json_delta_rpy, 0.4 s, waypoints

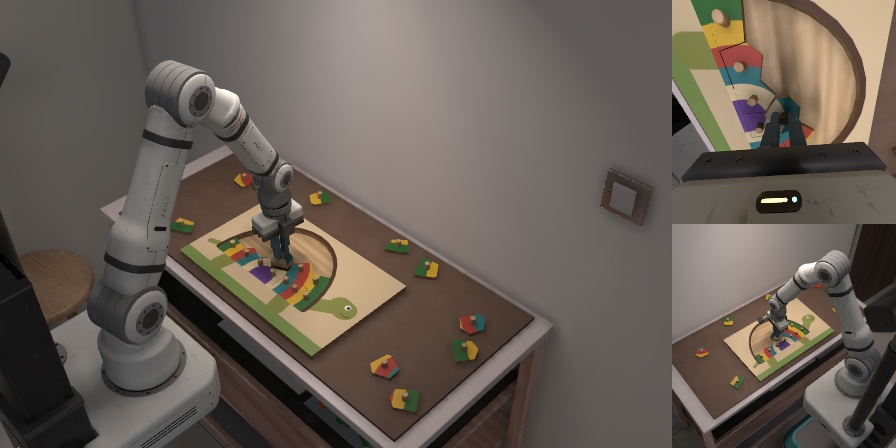R 483 78 857, 0 -1 -100, 100 -10 0, 11. Base. Camera -346 -1012 2068, 52 57 -64, 72 -70 -3

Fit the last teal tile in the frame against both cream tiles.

{"arm": {"position": {"x": -2.6, "y": -1.0, "z": -15.5}, "rotation": {"roll": 0.2, "pitch": 0.3, "yaw": -0.8}, "grip": 0.00}, "base": {"forward": 0.1, "left": 0.0, "turn_left": 0.0}}
